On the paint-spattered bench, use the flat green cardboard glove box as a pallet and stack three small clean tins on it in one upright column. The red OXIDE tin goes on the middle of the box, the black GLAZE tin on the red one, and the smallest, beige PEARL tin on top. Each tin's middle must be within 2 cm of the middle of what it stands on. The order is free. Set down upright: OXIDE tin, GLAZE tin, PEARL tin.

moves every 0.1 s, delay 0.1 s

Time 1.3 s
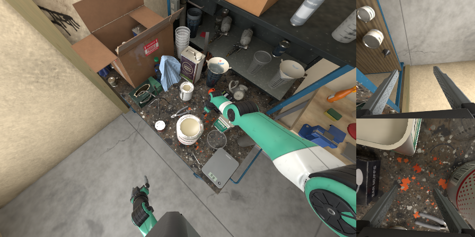C569 R553705336500600500429500429080e560601294 L442705224466588534429500429080e503630163 E455569

hold
R497496509503500501500 L507499503501503501500
R492490523507499501500e498501499 L518498509503506503500
R487483536511498502500e496497502 L528497514504510504500
R484479542513498502500 L533496517506513504500
R483477545514498503500 L535496518506514504500
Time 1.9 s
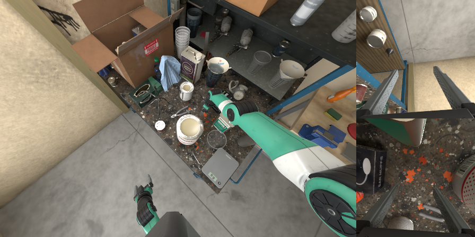C569 R550702344499600508430505428080e560601294 L448704227466586539424500434080e505629160 E455569

R482474550517499504500 L540495520507516505500
R480470554519499505500 L545494522508518505500
R479467553521500506500 L548494523509519505500
R479465549522501506500 L548494523510520504500
R481465539522503507500 L547494522510519503500
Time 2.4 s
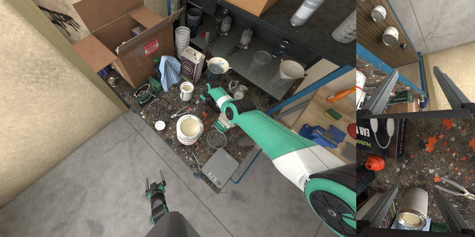C569 R541688367492593536430520431080e558601293 L467702236472577557410499457080e507628151 E455569

R483465529522503508500 L545495520509518502500
R485465515521504510500 L540495519508516502500
R486465501521504511500 L536495516507514502500
R486465482520504512500 L530496513506512501500
R487466465518504513500 L524497510505509500500
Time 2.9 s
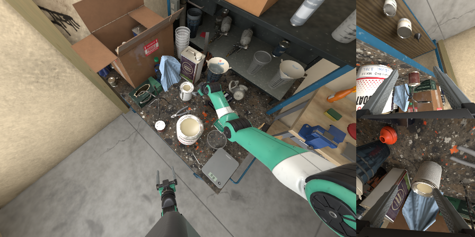C569 R535675374484578560424529442080e560613281 L482700243483570569403499477080e505628148 E455569

R490469450515503513500 L516498507503506500500
R492472442511502512500
R493476437508501511500
R493479436506500510500
R494482434504498510500
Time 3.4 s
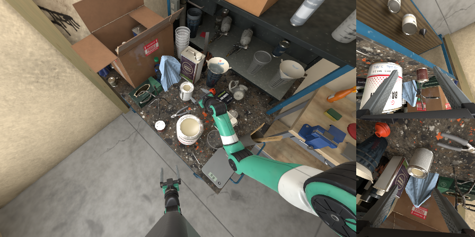C569 R531662353475562574417526450080e566628252 L487699245488568573401500483080e504628148 E455569

R495483434503497509500
R496485433501496508500
R495487433499496508500
R496489432498495507500
R497491432496494507500
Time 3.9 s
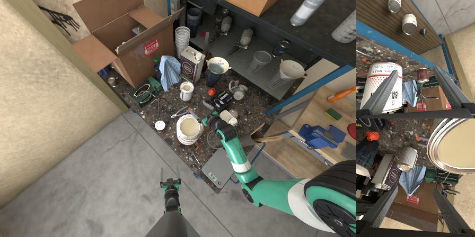C569 R529655325465556575416517448080e575629227 L487699245488568573401500483080e504628148 E455569

R498494431495493506500
R498496432494492505500
R499500434493491503500
R500504438493491502500
R502507445493491501500
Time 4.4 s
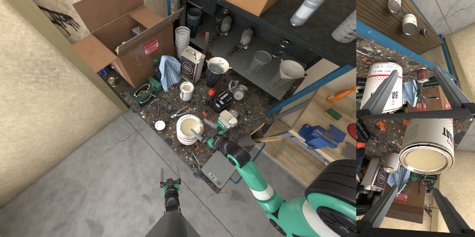C569 R528652297453558566421507439080e590622208 L487699245488568573401500483080e504628148 E455569

R503509452493491501500
R503510460493492500500
R503509468494493499500
R502507479
hold
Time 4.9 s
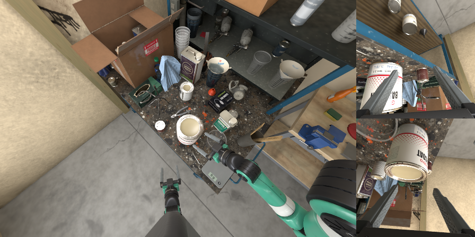C569 R529656279446564555429501430080e604613201 L487699245488568573401500483080e504628148 E455569

hold
hold
hold
B500501499
B502503495
B504507488
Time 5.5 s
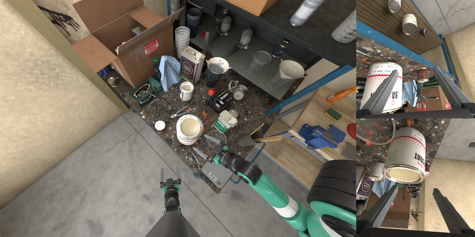C569 R529656277446565554429500429080e606612201 L487699245488568573401500483080e504628148 E455569

B507512480
B510517473
R499500500 B512521466
B515525460
B517528454
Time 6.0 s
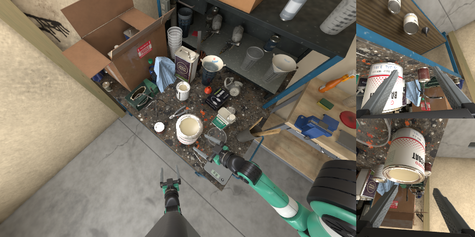C569 R529656277446564554429500429080e607612203 L487699245488568573401500483080e506628148 E455569

B519532448
B521535442
B524538436
B526541432
B528543427
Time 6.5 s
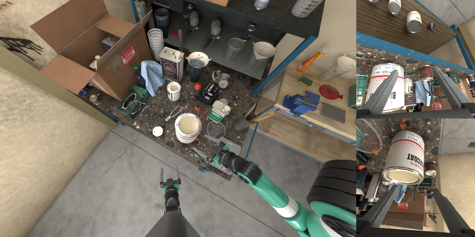C569 R529656277446565554429500429080e608612204 L487699245488568573401500483080e507628148 E455569

B529545424
B531547420
B532549417
L500500500 B533551415
B534552413
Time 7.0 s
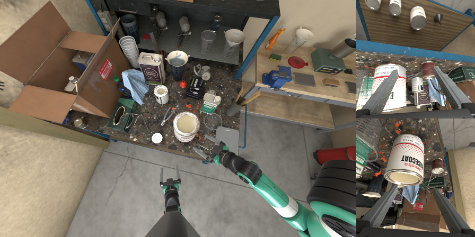C569 R529656277446565554430500429080e609612205 L487699245487568573401500483080e508628148 E455569

B534552412
B535552412
B535552412
B534552412
B533551413
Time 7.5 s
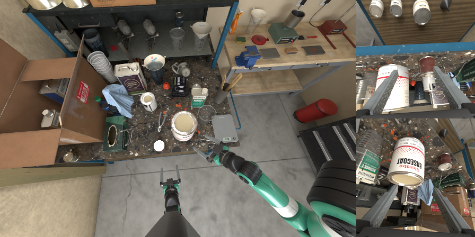C569 R529656277446565554429500429080e606612201 L487699245487568573401500483080e504628148 E455569

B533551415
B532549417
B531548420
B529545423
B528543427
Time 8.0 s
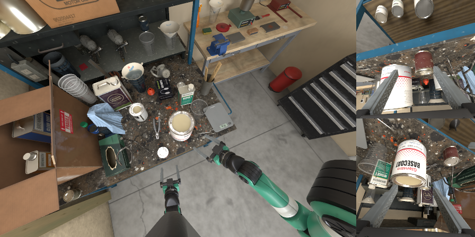C569 R529656277446565554429500429080e606612201 L487699245487568573401500483080e504628148 E455569

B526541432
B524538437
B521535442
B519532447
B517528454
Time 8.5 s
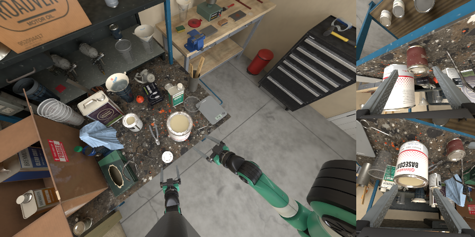C569 R529656277446565554429500429080e606612201 L487699245488568573401500483080e504628148 E455569

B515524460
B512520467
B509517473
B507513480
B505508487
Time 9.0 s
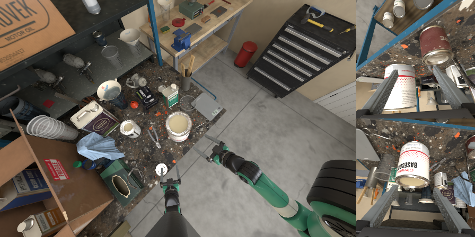C569 R529656277446565554429500429080e606612202 L487699245488568572401500483080e504628148 E455569

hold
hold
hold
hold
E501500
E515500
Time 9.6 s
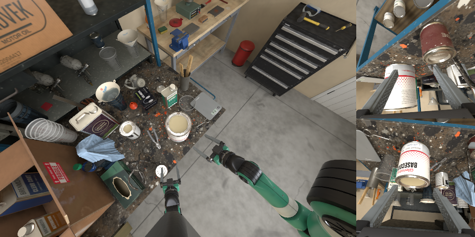C569 R529656277446565554429500429080e606612202 L487699245488568573401500483080e504628148 E455569

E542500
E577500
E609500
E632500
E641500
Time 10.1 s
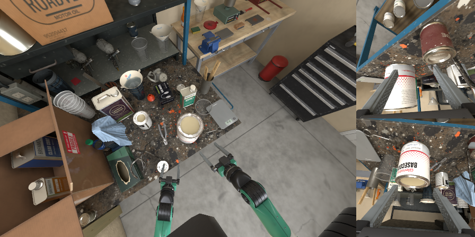C569 R541656266466565568411500455080e590612170 L491699249511568573401500515080e476628151 E473569

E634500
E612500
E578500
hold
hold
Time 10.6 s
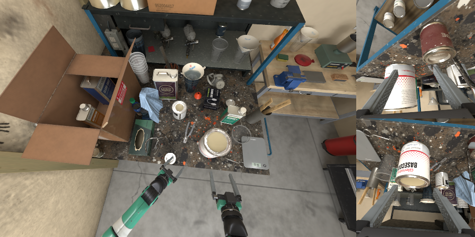C569 R551656237512565575401500516080e535612130 L501699252551568553429500570080e432628181 E509569

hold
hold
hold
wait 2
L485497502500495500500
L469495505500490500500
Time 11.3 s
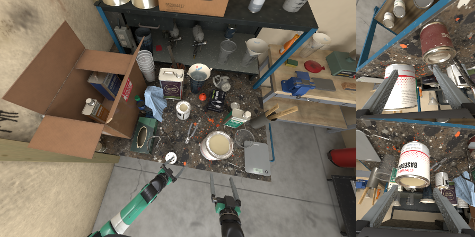C569 R551656236514565575402500518080e533612129 L501699252553568552430500571080e430628183 E510569

L455495505500486500500
L454498506500486500500
L467506506500490500500
L483515507
L499524510
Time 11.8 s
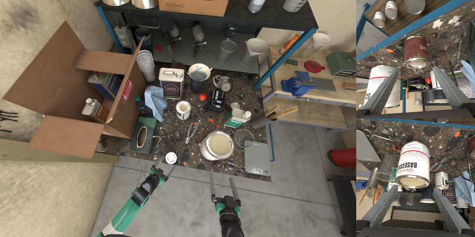C569 R551656236514565575402500518080e533612130 L486699254544568559419500559080e428626175 E510569

L507529513
L511531515
L512530516
L511527515
L510523513
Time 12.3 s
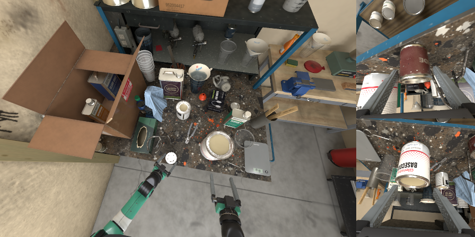C569 R552656236514565575402500518080e533612129 L490712260543568560419500558080e437629186 E510569

L507519511
L505515508
L503509505
hold
L501501501500500500500
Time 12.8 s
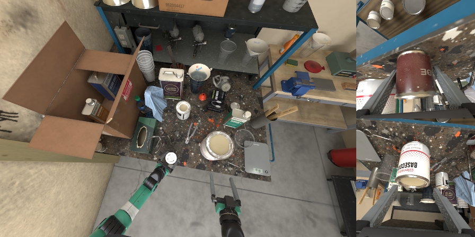C569 R552656236514565575402500518080e533612129 L492718264543568560419500558080e442630193 E510569

hold
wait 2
L500500500500500500460
L500500500500500500460
L500500500500500500460
hold
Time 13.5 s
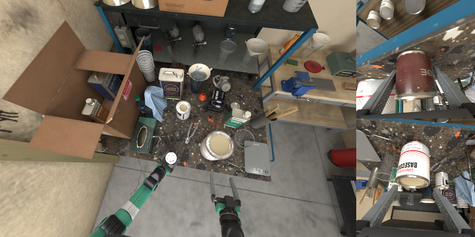C569 R551656236514565575402500518080e533612129 L492718264543568560419500558080e442630194 E510569

L500500500500500500490
L500500500500500500490
L499494500500500500490
L499482500
L490470499500499500500
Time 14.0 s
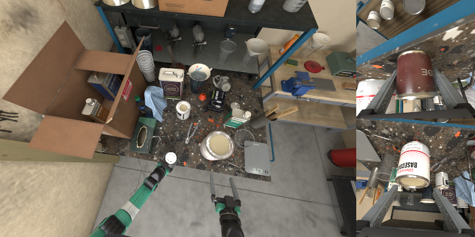C569 R551656236514565575402500518080e533612129 L492717264543568560419500558071e442630194 E510569

L477463496500497500500
L461464492500494500500
L449470490501491500500
L442476490501488500500
L437482489501486500500
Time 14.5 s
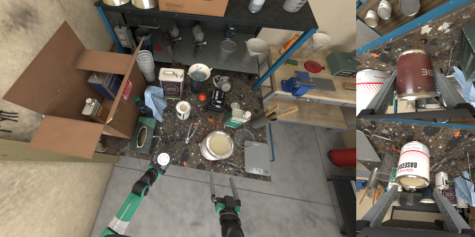C569 R551656236513565575402500518080e533612130 L479704261538569562415500553071e435627178 E510569

L435484489501483500500
L434485489501481500500
L434484492501480500500
L434484497501479500500
L440485510501483501500
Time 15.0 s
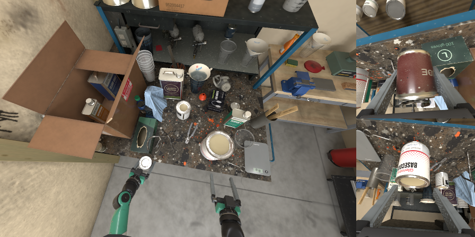C569 R551656236514565575402500518080e533612130 L452697256523568570405501530071e449623163 E510569

L448487526500489501500
L462490540500498501500
L476493549500504500500
L489495548500508500500
L496496545500509500500
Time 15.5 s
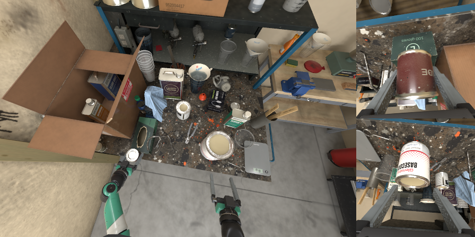C569 R551656236514565575402500518080e533612129 L435692272518567572403500524071e453627179 E510569

L498496538500509500500
L498497531500507500500
L498497522500505500500
L499498512
hold
